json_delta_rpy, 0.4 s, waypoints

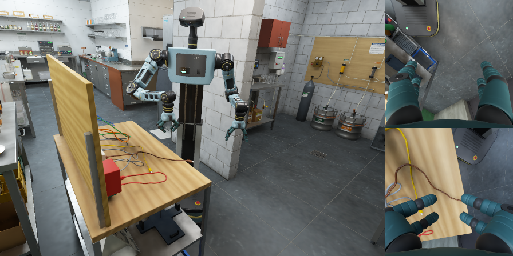R 386 -100 1012, 0 0 -100, -45 89 0, 36, tips 19 -26 111, 19 26 111, -19 26 111, -19 -26 111. L 272 340 952, 0 0 -100, 0 100 0, 112, tips 19 66 131, 19 -66 131, -19 -66 131, -19 66 131. Base. Camera 1543 106 1540, -92 -5 -39, -7 100 5

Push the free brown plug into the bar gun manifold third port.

{"right": {"position": {"x": -3.6, "y": -3.1, "z": 1.0}, "rotation": {"roll": 0.2, "pitch": -0.1, "yaw": 0.0}, "thumb": {"thumb_x": 0.0, "thumb_y": -0.1, "thumb_z": 0.6}, "index": {"index_x": 0.0, "index_y": 0.3, "index_z": 0.1}, "middle": {"middle_x": 0.0, "middle_y": 0.3, "middle_z": 0.1}, "ring": {"ring_x": 0.0, "ring_y": -0.6, "ring_z": 0.3}}, "left": {"position": {"x": -3.3, "y": -2.5, "z": 1.8}, "rotation": {"roll": 0.2, "pitch": -0.2, "yaw": 0.0}, "thumb": {"thumb_x": 0.0, "thumb_y": 0.1, "thumb_z": 0.0}, "ring": {"ring_x": 0.0, "ring_y": 0.1, "ring_z": -0.1}}, "base": {"forward": 26.4, "left": 23.4, "turn_left": 0.0}}
